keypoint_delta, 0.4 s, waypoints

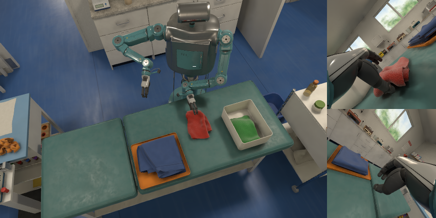R -213 1290 963, -8 92 -38, -19 -39 -90, 26, tips 15 27 124, 21 67 126, 4 68 125. L 134 1497 931, 20 70 -68, -20 71 67, 88, tips 15 5 124, 21 -99 125, 4 -98 125. Base. Camera 2253, -6 84 54, 100 7 0

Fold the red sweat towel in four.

R500500500499499496501502504t500500500i500499500m500500500 L498481509498500504498514507t500497501i500502501m501502500 B500500500
